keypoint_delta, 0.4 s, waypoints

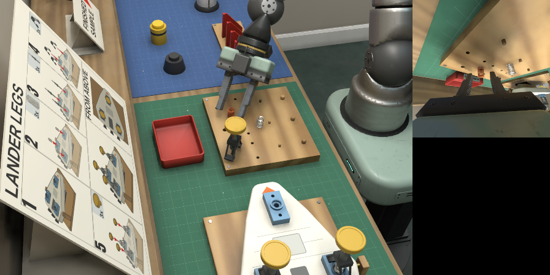R 63 749 804, -31 75 -59, 88 0 -47, 40. Camera 796, 1 72 69, 100 -1 0

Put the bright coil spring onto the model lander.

R503478503
